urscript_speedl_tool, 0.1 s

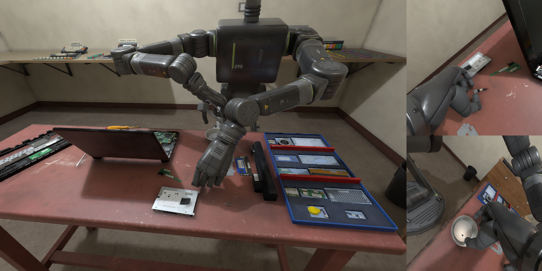R 40 321 608, 2 100 0, 100 -2 7, 35, tips 15 12 125, 15 81 125, 6 43 74, -10 40 66, -22 39 60. L -11 390 372, -22 96 14, 48 -1 88, 10, tips 17 -29 107, 18 -65 108, 7 -43 74, -10 -40 66, -21 -39 60. Base. Camera 399, -1 54 84, 100 2 0

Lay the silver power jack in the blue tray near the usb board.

speedl(in_tool([0.001, 0.007, 0.002, 0.00, 0.00, 0.00]), a=5) # right
rq_move(162) # right
set_thumb([0.000, 0.000, 0.000]) # right
set_index([0.000, 0.000, 0.000]) # right
set_middle([0.000, 0.000, 0.000]) # right
set_ring([0.000, 0.000, 0.000]) # right
set_little([0.000, 0.000, 0.000]) # right
speedl(in_tool([-0.009, 0.001, 0.001, 0.00, 0.00, 0.00]), a=5) # left
rq_move(229) # left
set_thumb([0.000, 0.000, 0.000]) # left
set_index([0.000, 0.000, 0.000]) # left
set_middle([0.000, 0.000, 0.000]) # left
set_ring([0.000, 0.000, 0.000]) # left
set_little([0.000, 0.000, 0.000]) # left
set_base([0.000, 0.000, 0.00])
